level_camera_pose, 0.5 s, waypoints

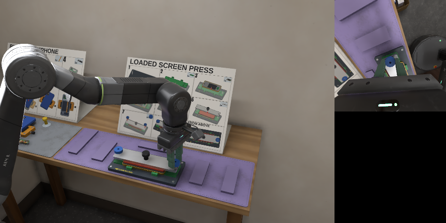R 8 621 711, 0 100 0, -62 0 -79, 27. Base. Camera 677, -1 52 85, 100 3 0
R502655428500600500438500421027 B500500500

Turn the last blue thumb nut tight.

R502655427500600500421500439000
